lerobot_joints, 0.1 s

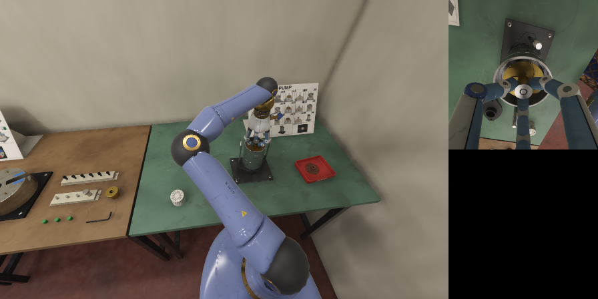R joints -43 66 -97 98 66 92 140, 512 -75 1074, 1 -1 -100, -95 30 -1, 21, tips 0 -18 145, 16 9 145, -16 9 145. Torso joints 595. Base. Head -9 49. Camera 17 139 1616, 65 -10 -75, -15 -99 0
{"j1.pos": -42.6, "j2.pos": 66.2, "j3.pos": -96.8, "j4.pos": 98.3, "j5.pos": 65.6, "j6.pos": 92.3, "j7.pos": 139.7, "grip.pos": 15, "thumb_x.pos": 0.0, "thumb_y.pos": -18.0, "thumb_z.pos": 145.2, "index_x.pos": 16.5, "index_y.pos": 8.8, "index_z.pos": 145.3, "middle_x.pos": -16.0, "middle_y.pos": 9.0, "middle_z.pos": 145.4, "t1.pos": 594.5, "forward.pos": 0.0, "left.pos": 0.0, "turn_left.pos": 0.0, "pan.pos": -8.5, "tilt.pos": 48.7}

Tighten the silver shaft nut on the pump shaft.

{"j1.pos": -42.5, "j2.pos": 66.0, "j3.pos": -97.1, "j4.pos": 98.0, "j5.pos": 65.4, "j6.pos": 92.6, "j7.pos": 140.7, "grip.pos": 5, "thumb_x.pos": 0.0, "thumb_y.pos": -18.0, "thumb_z.pos": 144.2, "index_x.pos": 16.5, "index_y.pos": 8.8, "index_z.pos": 146.3, "middle_x.pos": -16.0, "middle_y.pos": 9.9, "middle_z.pos": 145.4, "t1.pos": 594.5, "forward.pos": 0.0, "left.pos": 0.0, "turn_left.pos": 0.0, "pan.pos": -8.5, "tilt.pos": 48.8}
